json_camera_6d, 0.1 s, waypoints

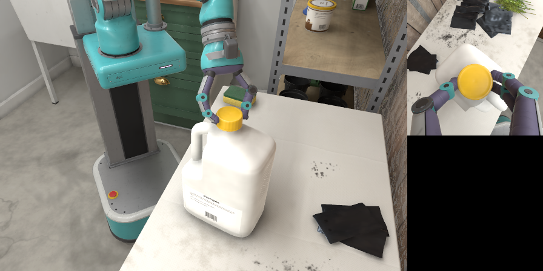R 45 -37 560, 13 99 11, -98 15 -16, 39, tips 0 -27 122, 10 27 122, -10 26 122. Camera 606, 0 -75 -66
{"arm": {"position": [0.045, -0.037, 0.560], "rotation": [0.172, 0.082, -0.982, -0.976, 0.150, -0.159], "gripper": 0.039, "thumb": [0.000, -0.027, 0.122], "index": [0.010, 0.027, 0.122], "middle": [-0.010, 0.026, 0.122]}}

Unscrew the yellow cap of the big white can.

{"arm": {"position": [0.046, -0.029, 0.564], "rotation": [0.190, 0.090, -0.978, -0.972, 0.155, -0.175], "gripper": 0.025, "thumb": [0.000, 0.004, 0.109], "index": [0.010, 0.003, 0.114], "middle": [-0.010, 0.004, 0.117]}}
